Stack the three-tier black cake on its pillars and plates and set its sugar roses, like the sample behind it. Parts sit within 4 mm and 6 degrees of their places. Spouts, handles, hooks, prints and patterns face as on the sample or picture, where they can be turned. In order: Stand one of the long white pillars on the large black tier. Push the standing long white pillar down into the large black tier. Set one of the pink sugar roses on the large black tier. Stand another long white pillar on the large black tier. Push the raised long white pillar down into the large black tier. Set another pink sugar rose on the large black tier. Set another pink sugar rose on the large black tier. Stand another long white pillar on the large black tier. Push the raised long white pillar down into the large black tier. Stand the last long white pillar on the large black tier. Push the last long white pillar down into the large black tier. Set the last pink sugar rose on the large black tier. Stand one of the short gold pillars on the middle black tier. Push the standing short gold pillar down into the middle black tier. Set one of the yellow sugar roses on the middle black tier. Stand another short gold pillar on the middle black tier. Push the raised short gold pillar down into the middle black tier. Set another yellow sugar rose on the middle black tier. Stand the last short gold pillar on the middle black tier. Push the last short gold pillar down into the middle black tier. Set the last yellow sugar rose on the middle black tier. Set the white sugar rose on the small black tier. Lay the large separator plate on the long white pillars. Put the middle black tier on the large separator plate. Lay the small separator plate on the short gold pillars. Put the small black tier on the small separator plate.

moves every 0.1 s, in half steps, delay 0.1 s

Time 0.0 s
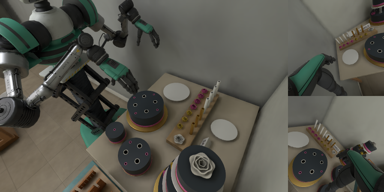C546 R469605363500600500592501461096t515488623i521606624m504606625r487607622l472604602e387587318 L495601446501600500408501540096t515512623i521394624m504394625r487393622l472396602e445615506

hold
L508506495500498500500e503494506
L519516488500496500500e509486515
L536530477500490500500e513486509
L549542467500484500500
L559550460500480500500
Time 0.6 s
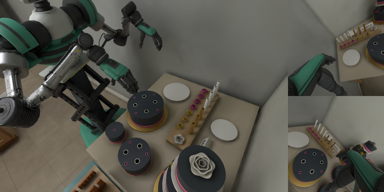C546 R469605363500600500592501461096t515488623i521606624m504606625r487607622l472604602e387587318 L500605442501600500407500536096t515512623i521394624m504394625r487393622l472396602e447613508

L562556458500480500500
L557558463500480500500
L545560470500480498500
L530556479500482498500
L515546489500488498500
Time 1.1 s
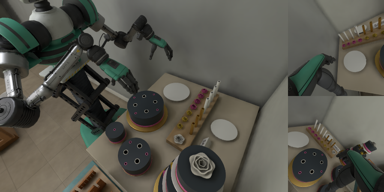C546 R469605363500600500592501461096t515488623i521606624m504606625r487607622l472604602e387586318 L514619433500600500402500519096t515512623i521394624m504394625r487393622l472396602e449614499

L504528496500494500500
hold
L500500500
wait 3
B501499498
B505496488
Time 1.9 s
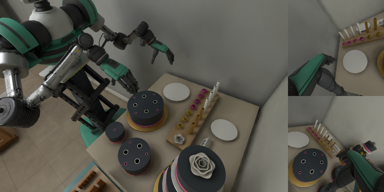C546 R469605363500600500592501461096t515488623i521606624m504606625r487607622l472604602e387586318 L515624432500600500401500515096t515512623i521394624m504394625r487393622l472396602e448616498

B512491471
B519485453
B524480441
B526478436
B524479439
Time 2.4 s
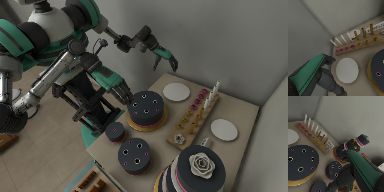C546 R464604345500600500587500451096t515488623i521606624m504606625r487607622l472604602e377586310 L518624409500600500403500526096t515512623i521394624m504394625r487393622l472396602e458616482

B520483449
B513489466
B506495485
hold
hold
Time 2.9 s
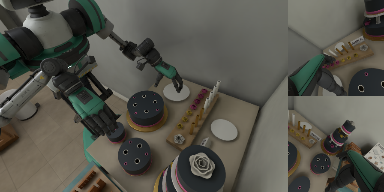C546 R454605321500600501578501438096t515488623i521606624m504606625r487607622l472604602e362586301 L517624376500600501409500540096t515512623i521394624m504394625r487393622l472396602e469616458

hold
hold
hold
hold
hold
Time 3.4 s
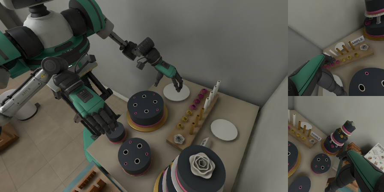C546 R454605322500600501579501438096t515488623i521606624m504606625r487607622l472604602e363586301 L517624377500600500408500540096t515512623i521394624m504394625r487393622l472396602e469616458

hold
hold
Li501500500r500511501l500502501
Li502500500m501500500r500542494l502524507
Lm502500500r502564467l506554496
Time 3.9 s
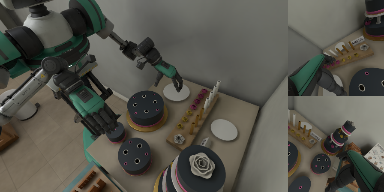C546 R454605322500600501579501438096t515488623i521606624m504606625r487607622l472604602e363586301 L517624377500600500408500540096t515512623i521394624m504394625r487395622l472396602e469616458

Li502500500r503552448l507562468
Lr502523454l504539454
Lr501504475l502512462
hold
Li500502501r500500497
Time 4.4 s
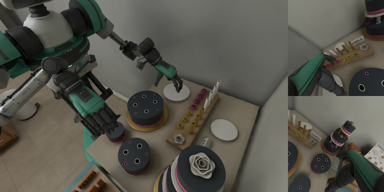C546 R454605322500600501579501438096t515488623i521606624m504606625r487607622l472604602e363586301 L517624377500600500408500540096t515512623i524395624m506394625r490459569l478462565e469616458

L508500501t500494501i500509501m500506500l500500498
L522500502t500489501i500514501m500512500
L537500505t500489501i500512500m500512500
L545502506t500487500i500510499m500512500
L551504505t500487500i500511500m500512500
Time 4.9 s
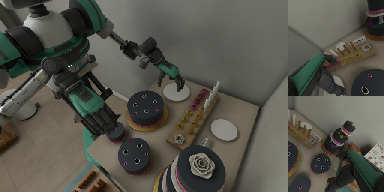C546 R454605322500600501579501438096t515488623i521606624m504606625r487607622l472604602e363586301 L521624377500600500408500540081t515503624i524408626m506404625r490460566l478461560e470615458

L559502507t500487500i500512500m500512500
L565502508t500487500i500513500m500512500
L567502508t500489500i500506500m500512500
L569502508t500491500i500505500m500505500
L569502508t500498500i500503500m500505500
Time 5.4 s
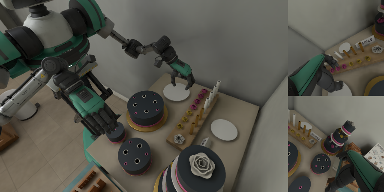C546 R454605322500600501579501438096t515488623i521606624m504606625r487607622l472604602e363586301 L536625379499600501408499540045t515484624i524425625m506422625r490460566l478461560e474611456

L569502508t500498500
L569502508500498498500t500496499i500503499m500504499r500500499l501500499
L569502508t501485497i499508499m500508498r500500497l501500498
L567502508t500497500i500502500m500502500r500500499l501500500
L567502508t500503501i500498501m500498501r500500501
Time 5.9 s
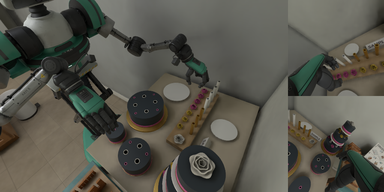C546 R454605322500600501579500438096t515488623i521606624m504606625r487607622l472604602e363586301 L554626380500600501408499540031t515476623i524430625m506429624r490460565l479461559e480605452

L567502508l500500501
L565504506
L563506506
L555508505
L543510504
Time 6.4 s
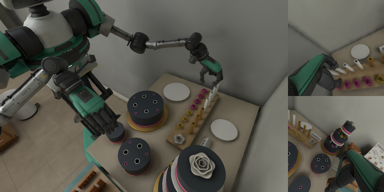C546 R454605322500600501579500438096t515488623i521606624m504606625r487607622l472604602e363586301 L571627382500600501408499540035t515478624i524428626m506428625r490460566l479461560e485597445

L530514503
L522516504
L514512503
hold
hold
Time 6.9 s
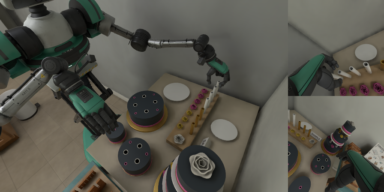C546 R454605322500600501579501438096t515488623i521606624m504606625r487607622l472604602e363586301 L579630383500600500408500540036t515478624i524428626m506427625r490460566l479461560e488592441

hold
L500500500500498500500
hold
hold
L500502500t500498500i500501500m500501500
L506516495t500494500i500506500m500505500
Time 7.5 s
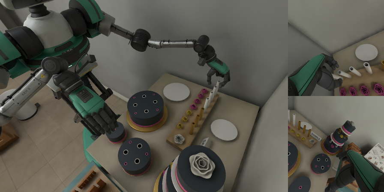C546 R454605322500600501579501438096t515488623i521606624m504606625r487607622l472604602e363586301 L579630383500600500408500539036t515478624i524428626m506427625r490460566l479461560e487592440

L511532493498502500500
L509540493t500495500i500506500m500505500
L504538498t500496500i500506500m500505500
L500524500t500496500i500506500m500505500
Lt500496500i500506500m501505500
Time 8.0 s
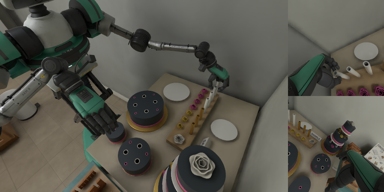C546 R454605322500600501579501438096t515488623i521606624m504606625r487607622l472604602e363586301 L581638381500600500408500540021t515471624i524436626m506435625r490460566l479461560e487591437

Lt500496500i500506500m501505500
Lt500496500i500506500m500505500
Lt500495500i500506500m500506500
Lt499500500i500502500m500506500
Lt500498499i500503499m500501499
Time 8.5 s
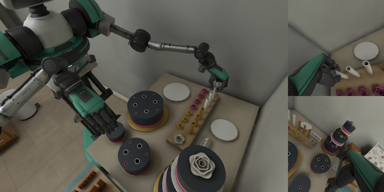C546 R454605322500600501579501438096t515488623i521606624m504606625r487607622l472604602e363586301 L581639381500600499408500540010t515467625i524443627m506442626r490460566l479461560e487591437

L500498500t500493498i499505498m500502498r500500499
L500480500t501487496i499506498m499502498r500500497l500500498
L500458500t501489497l501500497
L496438500m500504498r500500497
L488432499r500500497l501499497
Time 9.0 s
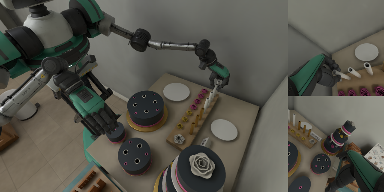C546 R454605322500600501579501438096t515488623i521606624m504606625r487607622l472604602e363586301 L581634381500600500408500540007t515466624i524445626m506442625r490460564l479461557e488591438

L463430495r500500497
L437436494t501490497r500500497l500500498
L411450494t502489497i498506498m499505498r500500497l500500498
L397466494t502488497m499506498l500500498
L387478492i498507498r500499497l500499498e474544543
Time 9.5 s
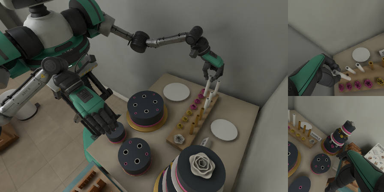C546 R454605322500600501579501438096t515488623i521606624m504606625r487607622l472604602e363586301 L567618381501600499408501540007t515466624i524445626m506442625r490460559l479460554e486596445

L385482491i498507497l500499498
L385484491t501488496
L385486491
L385486491r500499499l500499499
L383486491
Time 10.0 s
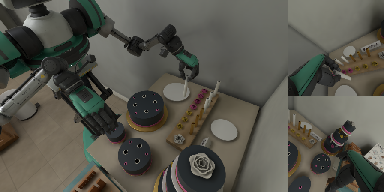C546 R454605322500600501579501438096t515488623i521606624m504606625r487607622l472604602e363586301 L538614379501600499408501539007t516466624i524445626m506443625r490459557l478459552e479607454

L385486491
L385484491r499498499
L391488492
L399494491
L425506493
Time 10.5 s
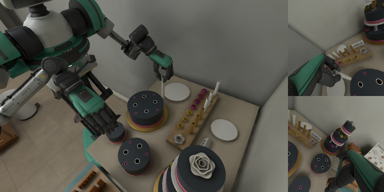C546 R454605322500600501579501438096t515488623i521606624m504606625r487607622l472604602e363586301 L510611377501600499408501539007t516466624i524445626m506443625r490457556l478458551e472613455

L451514496
L478514498
hold
hold
hold
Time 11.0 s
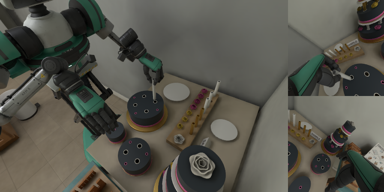C546 R454605322500600501579501438096t515488623i521606624m504606625r487607622l472604602e363586301 L501613377500600500408500540007t516466624i524445626m506443625r490457556l478458551e469616455

hold
Lt500488496
hold
hold
L499502492500500498500
L499504486500500496500
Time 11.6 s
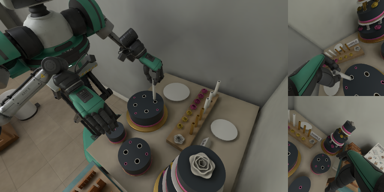C546 R454605322500600501579501438096t515488623i521606624m504606625r487607622l472604602e363586301 L501613377500600500408500540007t515466624i524445626m506443625r490457556l478458551e469616455

hold
hold
L500500500
hold
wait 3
L498506500
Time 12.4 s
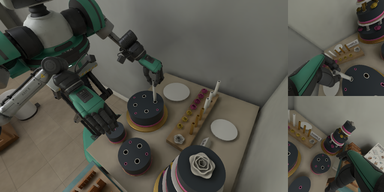C546 R454605322500600501579501438096t515488623i521606624m504606625r487607622l472604602e363586301 L501614375502600499408502540007t515466624i524445626m506443625r490457556l478458551e469616454

L498512500502500498500
L498512500
L500506500
L500506500
L500510500
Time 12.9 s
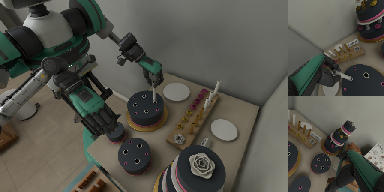C546 R454605322500600501579501438096t515488623i521606624m504606625r487607622l472604602e363586301 L501616375503600500408502539007t515466624i524445626m506443625r490457556l478458551e468616455

L500512500
L498510500
hold
L500506500
hold
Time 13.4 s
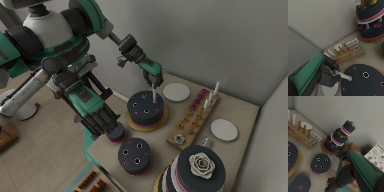C546 R454605322500600501579500438096t515488623i521606624m504606625r487607622l472604602e363586301 L501617375503600500408503539007t515466624i524445626m506443625r490457556l478458551e467617455

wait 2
Lt500491498i499505499m500504498
L500502500t500497499i500502499m500502499
L500500500t500501500i500499500m500499500
L500494500t500501500m500499500
L500478500t500502500i499498500m500498500
L500460500t500502500i500498500m500498500
